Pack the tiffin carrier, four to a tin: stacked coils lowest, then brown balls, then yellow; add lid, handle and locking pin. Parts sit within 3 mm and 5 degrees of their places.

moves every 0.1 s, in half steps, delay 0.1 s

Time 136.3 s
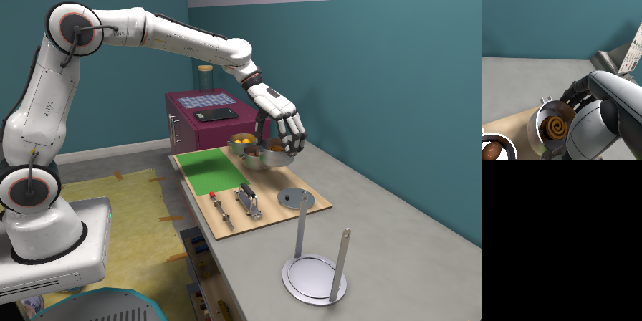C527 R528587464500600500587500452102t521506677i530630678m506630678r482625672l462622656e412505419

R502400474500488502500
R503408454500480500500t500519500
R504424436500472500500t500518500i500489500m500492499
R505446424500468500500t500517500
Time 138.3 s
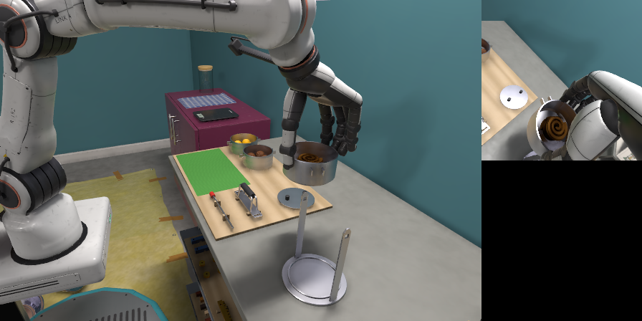C527 R536561387501600501576499565103t521505676i530630678m505629678r482625672l462622656e412503388

R507504418500466502500
R505504422500466502500
R505506426500468502500
R503504444500476502500
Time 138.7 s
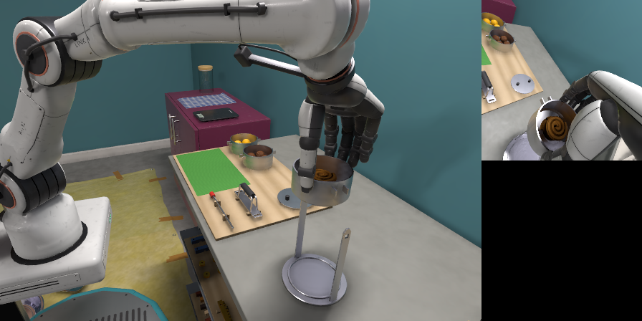C527 R538561370502600501557498582103t521505676i530630678m505629678r482625672l462622656e426512378

R502504464498484504500
R499502486498492504500
hold
R498500502
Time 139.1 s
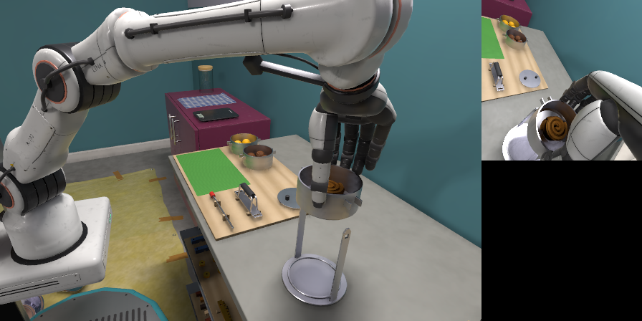C527 R538562363501600501547498588103t521505676i530630678m505629678r482625672l462622656e435521371

hold
R498504502
R498518502
R498536502
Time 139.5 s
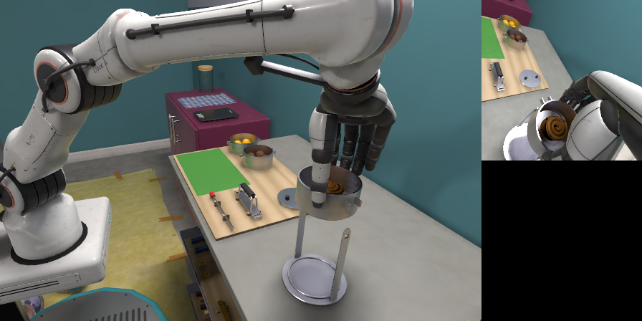C527 R538562363500600501548499588103t521505676i530630678m505629678r482625672l462622656e435521371

R498558502
R498572500
R498578500
R498578500
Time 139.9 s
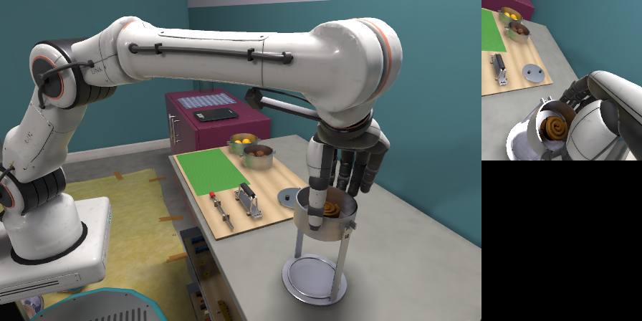C527 R539576363500600501548499588103t521505676i530630678m505629678r482625672l462622656e433519372

R498578502
R498578502
R498578502
R498576500498498498500
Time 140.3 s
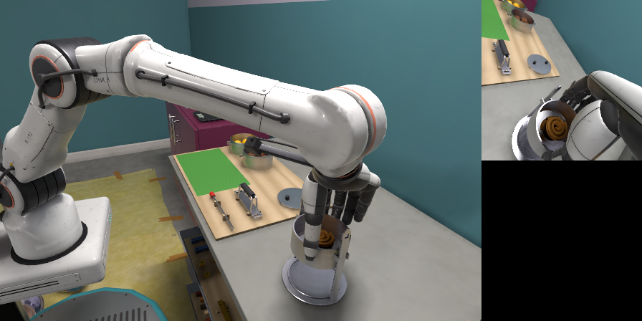C527 R539593363500600501548499588103t521505676i530630678m505629678r482625672l462622656e433519372

R498566500
R498552502500500498500
R498534500
R498522500
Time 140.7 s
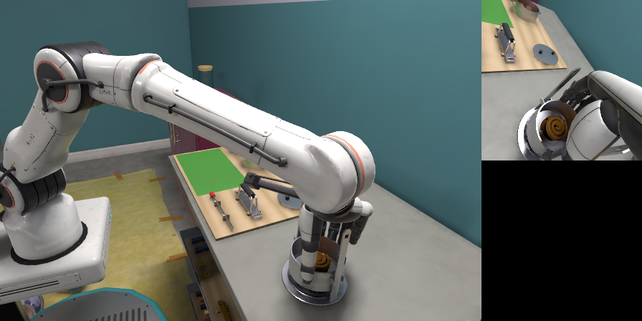C527 R539606363500600501548499588103t521505676i530630678m505629678r482625672l462622656e435521372

R498514500
R498512502i499492501m501494500
R498508502
hold
